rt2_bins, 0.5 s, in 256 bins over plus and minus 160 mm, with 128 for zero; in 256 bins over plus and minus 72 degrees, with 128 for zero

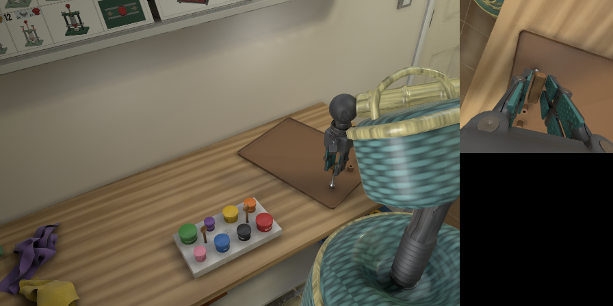R 604 -246 107, 1 0 -100, 90 43 1, 26. Camera -194 346 949, 75 -21 -63, -32 -94 -7

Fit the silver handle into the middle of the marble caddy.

0 127 129 140 128 128 128 237
